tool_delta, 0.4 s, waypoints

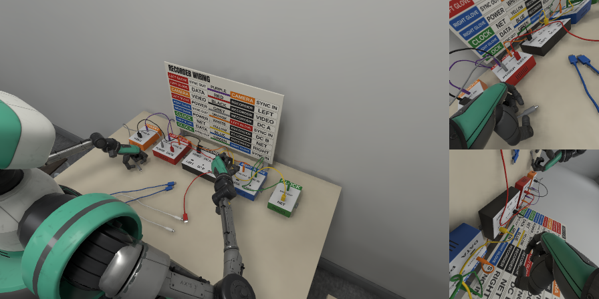R 19 761 696, 58 28 77, -80 0 61, 15, tips 17 26 106, 17 69 108, 6 44 74, -10 40 66, -21 39 59. L -414 905 807, 10 99 -14, -79 0 -62, 12, tips 17 -28 107, 18 -67 108, 6 -43 74, -10 -40 66, -21 -39 60. Base. Camera 917, -1 70 71, 100 1 0

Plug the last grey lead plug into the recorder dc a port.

R500500500500500500501t500499501i500500500m500500500r500500500l500500500 L501500518500500500500t499500500i500500500m500500500r500500500l501500499
